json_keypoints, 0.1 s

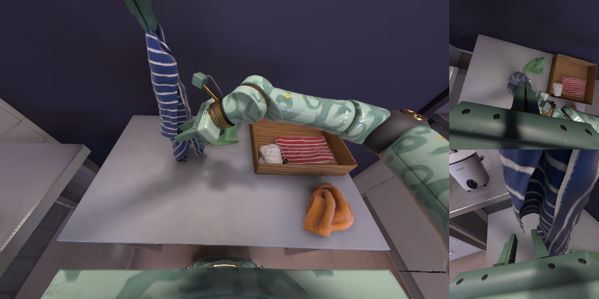R 442 116 1042, 12 82 -56, 99 -14 -1, 30. L 498 137 1268, 43 -3 -90, -1 -100 3, 2. Base. Head 0 52. Camera 153 0 1337, 62 0 -79, 0 -100 0
{"right": {"points": [428.0, 17.8, 1109.2, 417.2, 119.5, 1041.7, 466.5, 112.4, 1041.5]}, "left": {"points": [446.2, 141.4, 1376.3, 498.0, 126.3, 1268.5, 498.3, 148.3, 1267.8]}, "base": [0.0, 0.0, 0.000], "head": [0.000, 0.908]}

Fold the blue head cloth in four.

{"right": {"points": [430.4, 30.3, 1104.2, 419.8, 132.2, 1036.9, 469.1, 125.0, 1036.7]}, "left": {"points": [446.0, 141.2, 1376.4, 497.8, 126.2, 1268.7, 498.0, 147.8, 1267.9]}, "base": [0.0, -0.1, 0.000], "head": [0.002, 0.907]}
